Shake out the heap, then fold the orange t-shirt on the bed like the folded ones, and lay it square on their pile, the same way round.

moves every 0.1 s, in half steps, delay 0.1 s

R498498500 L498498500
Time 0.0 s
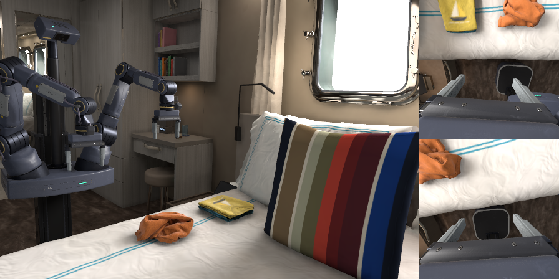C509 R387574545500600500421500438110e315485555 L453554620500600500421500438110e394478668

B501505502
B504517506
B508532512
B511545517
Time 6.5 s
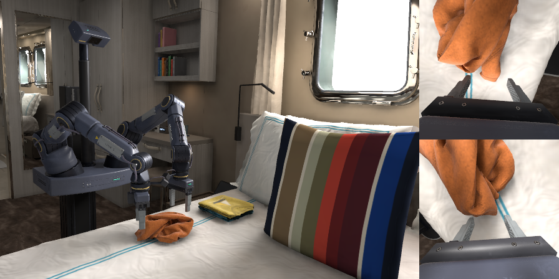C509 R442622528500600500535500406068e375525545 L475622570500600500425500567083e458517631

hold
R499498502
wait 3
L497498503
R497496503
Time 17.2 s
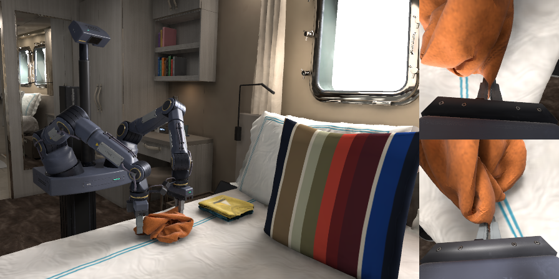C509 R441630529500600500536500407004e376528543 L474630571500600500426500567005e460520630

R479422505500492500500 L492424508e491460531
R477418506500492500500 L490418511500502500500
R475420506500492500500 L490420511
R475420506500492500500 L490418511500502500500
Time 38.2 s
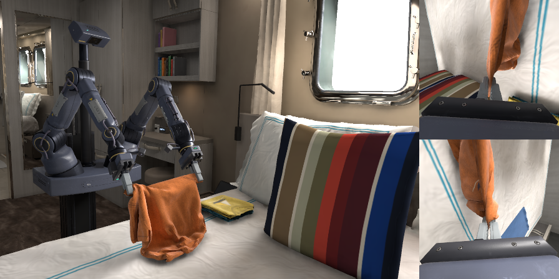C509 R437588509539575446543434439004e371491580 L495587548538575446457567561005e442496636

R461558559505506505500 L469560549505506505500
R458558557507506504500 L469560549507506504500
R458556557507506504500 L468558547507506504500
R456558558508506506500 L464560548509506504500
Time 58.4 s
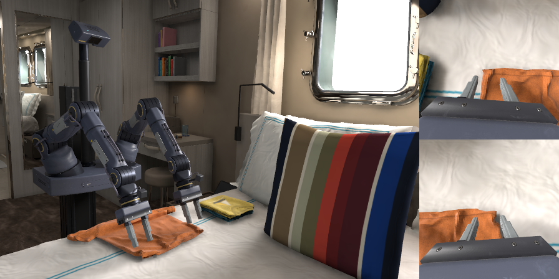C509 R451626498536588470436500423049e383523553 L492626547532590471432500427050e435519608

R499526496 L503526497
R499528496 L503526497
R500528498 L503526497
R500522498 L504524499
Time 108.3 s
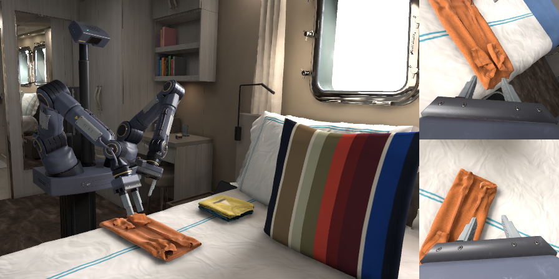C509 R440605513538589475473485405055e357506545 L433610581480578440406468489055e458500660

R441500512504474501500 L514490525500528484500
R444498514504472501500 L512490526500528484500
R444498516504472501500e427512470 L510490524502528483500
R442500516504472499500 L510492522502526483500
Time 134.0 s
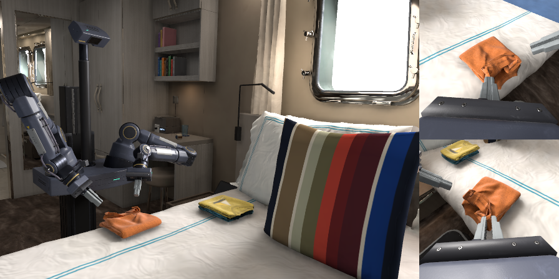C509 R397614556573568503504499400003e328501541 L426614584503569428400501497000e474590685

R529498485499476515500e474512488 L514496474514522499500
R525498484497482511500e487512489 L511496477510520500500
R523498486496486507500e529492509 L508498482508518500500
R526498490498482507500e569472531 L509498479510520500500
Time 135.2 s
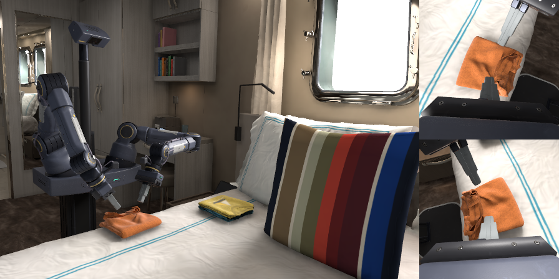C509 R417615549544584531557500418000e355498552 L434615567473584454414500551000e481566667

R534534504495468505500 L503534468505534497500
R524534505497478503500 L499536478503524497500
R512532505498488500500 L495532489501512498500e493524481
R499528506 L491528498e494526491
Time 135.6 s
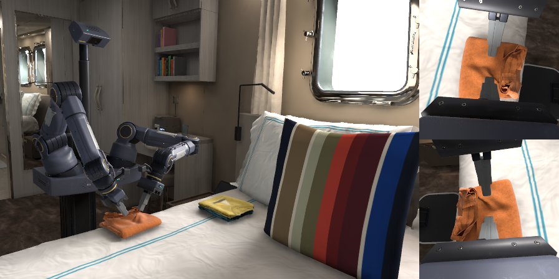C509 R423622550535586536573500431000e367505553 L434623561466586463426499568000e479569657

R494522508 L491522504e496520499
R492516510500500500500 L490518509e499510502
R494510508 L492510508
R495506505 L495506505
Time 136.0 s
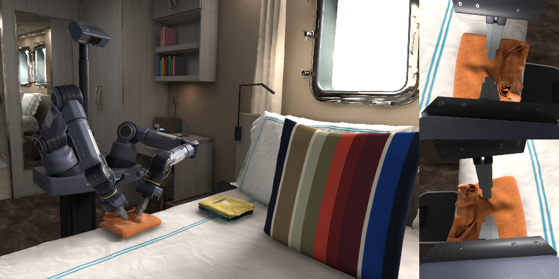C509 R423627551534586537573500432000e368508551 L433627561466587464427500568000e479572657

hold
hold
hold
R497498503 L497498503
R493498506 L493498506
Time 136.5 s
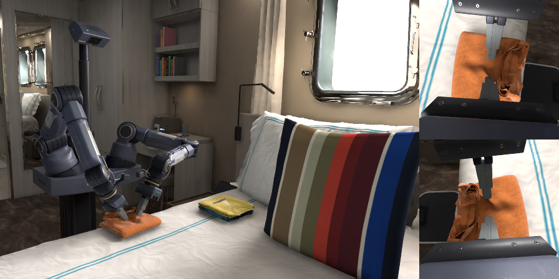C509 R422628552534587537573500432000e368509550 L432628562466587463427500568000e479573657

R490498509 L490498511
R484498512 L487498515
R477500516e486494493 L482500521
R472500519e482494492 L477500526
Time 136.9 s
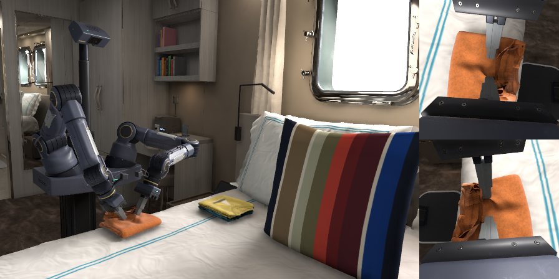C509 R420627553534587537573500432000e367508550 L430628564466587463427500568000e479572658

R466500523e482492492 L475500531
R462500523e480492493 L473502533
R458502521e477494489 L472502536
R455506519e476496487 L472504538
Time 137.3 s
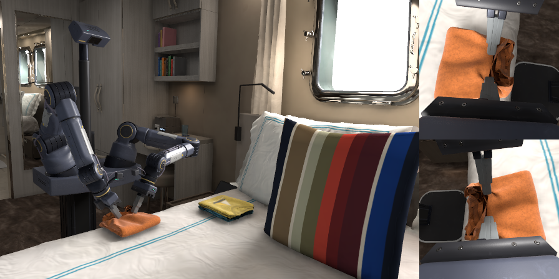C509 R414628557534587537573500432000e363506549 L426628570466587463427500568000e480572662

R453506520e476498485 L473506540
R455508519e475500483 L474508539
R455510517e473504482 L473510540
R455510517 L472510538
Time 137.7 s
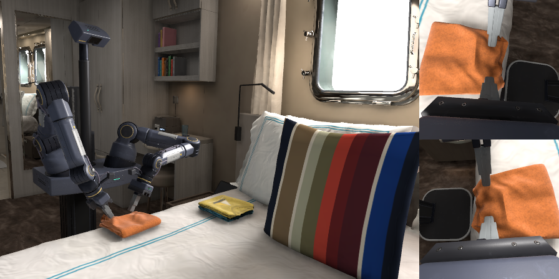C509 R404629562534586537573500432000e357505546 L420630578466587463427500568000e480572666

R455508519 L472508538e499514521
R455504519 L474504537
R461500516 L479500534
R467494510 L483494531
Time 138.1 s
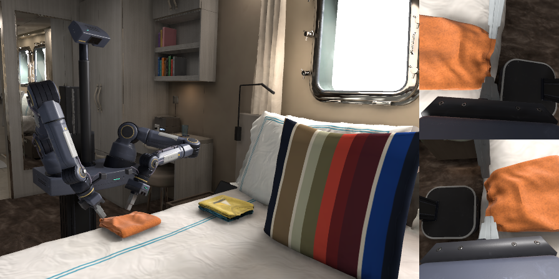C509 R396631565534587537573500432000e351506542 L415631585466587463427500568000e480574671

R470480503 L490480527
R473464500 L497464523
R480452495 L505452519
R487450491499500502500 L510450516502502500500e504466516
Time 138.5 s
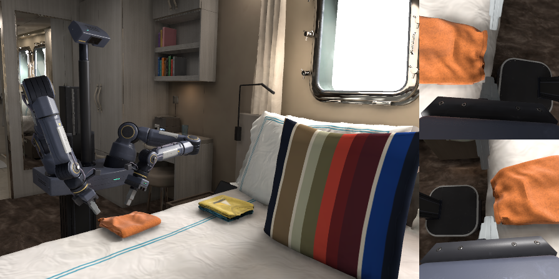C509 R390627566534587537573500432000e346502544 L413627591466587463427500568000e480571674

R495454481495500505500 L522454505505502495500e505464505
R505456470492500508500 L532456496508500492500
R515460459488500511500 L540460486512500489500
R522462454485500514500e546470569 L545462481515500486500
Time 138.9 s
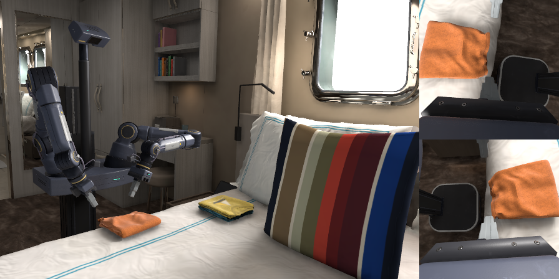C509 R389617560531589533573500432000e345493554 L419617592469589467427500568000e481563675

R523470457485500514500e555480567 L543470481515500486500
R520476464488500511500e550488556 L537476483512500489500
R514484474492500508500e538496536 L526482488508500492500
R510490483495500505500e526500524 L517488492505500495500
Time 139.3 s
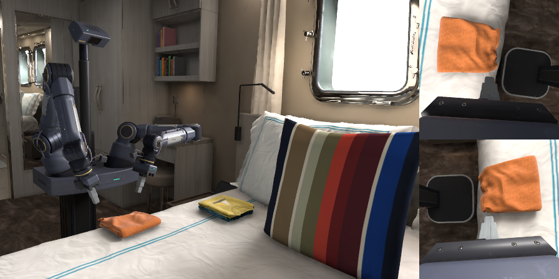C509 R393611553523594525573500432000e354488566 L426612588476594475427500568000e481553669

R504496493497500503500
L502498500
hold
hold
R506498492500500500540 L506500492500500500540
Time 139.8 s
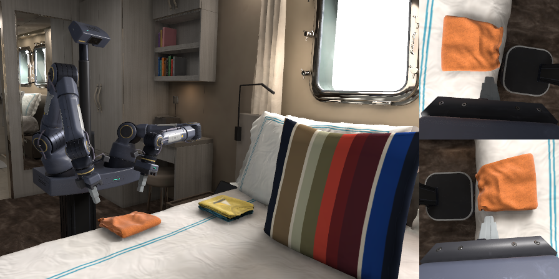C509 R395610551521595523573500432000e357488570 L429610587479595477427500568000e481551668

R517498484500500500540 L517500484500500500540
R534500469500500500540 L531500468500500500540e497508480
R548502462500500500540e544526494 L541500455500500500540e498512476
R558502457500500498536e555532497 L547502447500500500540e499514469
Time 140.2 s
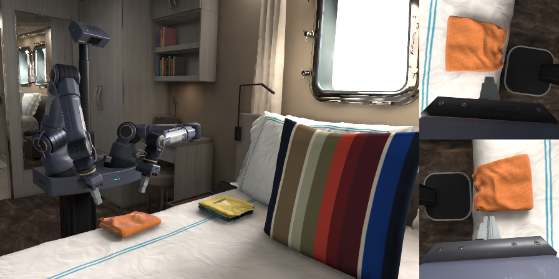C509 R398610547521595523573500432010e360489569 L432610584478595477427500568005e481552666

R560502459 L547502446500500498527e495508464
R558504459 L545506446e495512464
R557506462500500500500 L543504446e495514464
R558512466 L541510447
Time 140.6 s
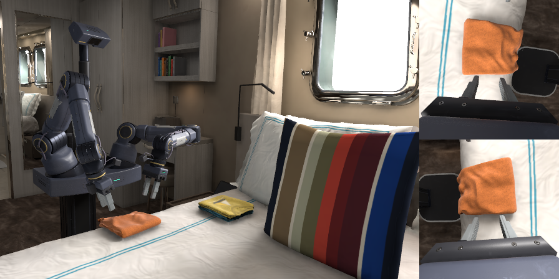C509 R409611539521595523573500432046e370496568 L441611574479595478427500569046e480555659

R556522468 L537522448
R555532472 L530532447
R556534476 L529534448
R543532483 L519532460e489524462
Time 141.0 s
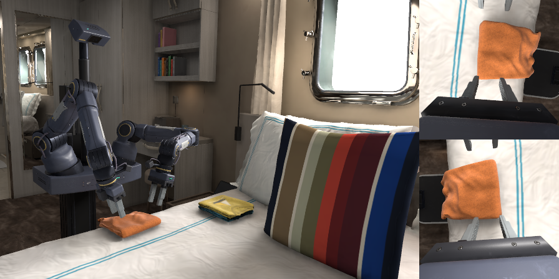C509 R423615531521595523573501432046e379505564 L450615561479595478427500569046e479557651

R529520491 L512520472e491520473
R510508498 L503508489e495516489
Le499504494
hold
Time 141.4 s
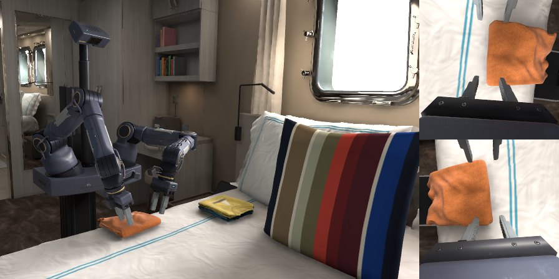C509 R429620529521595523573500432046e383512563 L453620555479595478427500569046e477561645

hold
hold
hold
R500504502 L498506499
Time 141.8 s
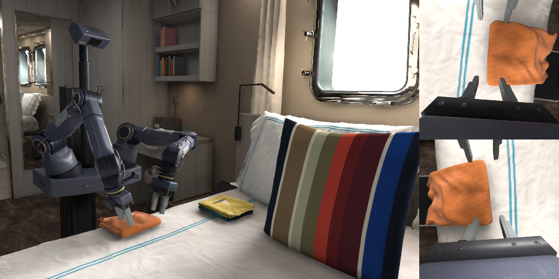C509 R429620529521595523573500432046e382512563 L453620555479595477427500568046e477561646

R503510503 L495510497
R504518507 L493518496
R504524507 L492522494
R504528507 L492526494
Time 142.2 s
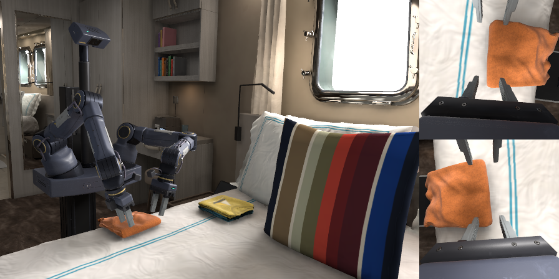C509 R430622529521595523573500432046e383514563 L452623554479595477427500568046e477562645

R505528505 L493528496
R503528505 L495530497
R501528504 L498528499
R499528504 L498528499
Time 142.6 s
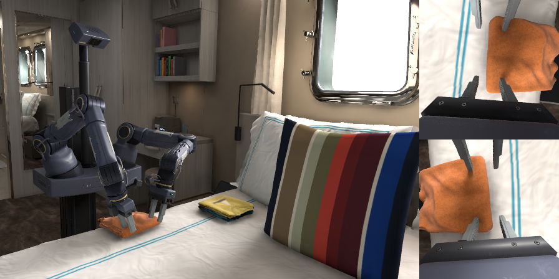C509 R431628530521595523573500432046e385518562 L451629553479595477427500568046e476565643

R499528502 L496528499
R500522502 L498522500
R500516500 L498516500
hold
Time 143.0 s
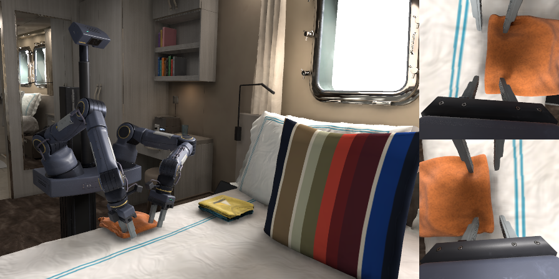C509 R431633531521595523573500432046e387521561 L451633553479595477427500568046e476567643

hold
R490512509500500500460 L490512509500500500460
R481512517498500499460 L481512517500500500460
R478510522498500499460 L476512520500500500460
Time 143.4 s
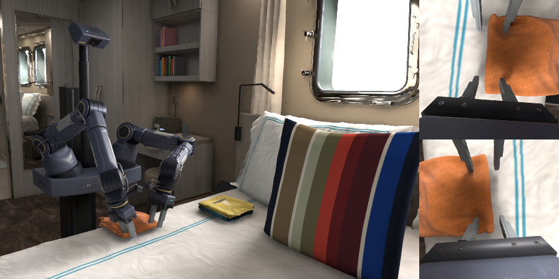C509 R431634531521595523573501432046e387521561 L451634553478595477427500568045e476567643

R477512522500500500500 L478512520
R485512514500500500467 L485512514501500498460
L493512506500500498490
L500512500500500498493
